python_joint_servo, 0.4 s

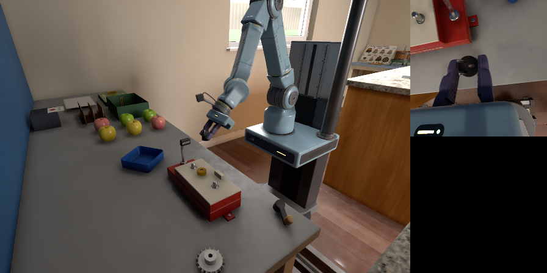R joints -3 22 10 133 36 -26 165, 550 70 900, 71 1 -70, 1 -100 0, 27. Torso joints 435. Camera 934 658 1214, -50 -76 -42, -83 55 -1
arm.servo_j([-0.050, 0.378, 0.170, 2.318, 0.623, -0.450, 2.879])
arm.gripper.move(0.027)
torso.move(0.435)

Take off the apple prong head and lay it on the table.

arm.servo_j([0.169, 0.608, 0.439, 2.361, 0.716, -0.785, 2.895])
arm.gripper.move(0.016)
